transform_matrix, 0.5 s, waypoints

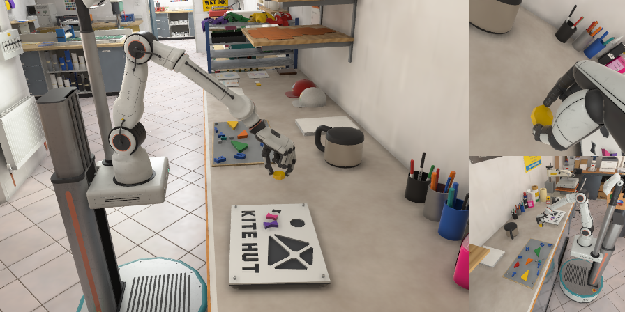R 640 -122 78, 0 1 -100, 95 -33 0, 25, tips 21 34 176, 22 97 178, 9 64 89, -15 61 79, -31 59 72. Base. Camera 378 -1397 764, 6 90 -43, 100 -9 -4
matrix: 0.326 0.945 0.003 0.640 0.945 -0.326 0.007 -0.122 0.008 0.001 -1.000 0.078; gripper: 0.025; thumb: 0.021 0.034 0.176; index: 0.022 0.097 0.178; middle: 0.009 0.064 0.089; ring: -0.015 0.061 0.079; little: -0.031 0.059 0.072
base: 0.000 0.000 0.000

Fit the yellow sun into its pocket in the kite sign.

matrix: 0.165 0.986 0.012 0.647 0.986 -0.165 -0.002 -0.315 0.000 0.012 -1.000 0.076; gripper: 0.009; thumb: 0.022 0.043 0.174; index: 0.023 0.089 0.176; little: -0.030 0.059 0.073
base: 0.000 0.000 -0.001
